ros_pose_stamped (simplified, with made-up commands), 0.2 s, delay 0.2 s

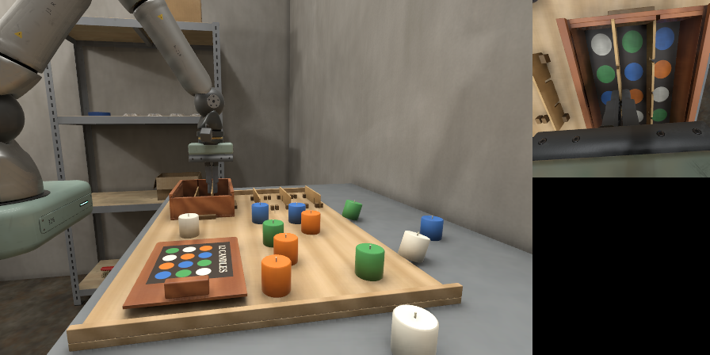R 452 132 861, 0 0 -100, -100 0 0, 2. Base. Camera 472 -622 1013, 16 97 -16, 99 -17 -1
pose: {position: {x: 0.4522, y: 0.1322, z: 0.8608}, orientation: {x: 0.707, y: -0.707, z: 0.000, w: 0.001}}
gripper: {position: 0.0023}
base: {forward: 0.0000, left: 0.0000, turn_left: 0.000}

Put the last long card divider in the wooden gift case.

pose: {position: {x: 0.4526, y: 0.1323, z: 0.8409}, orientation: {x: 0.707, y: -0.708, z: -0.001, w: -0.001}}
gripper: {position: 0.0003}
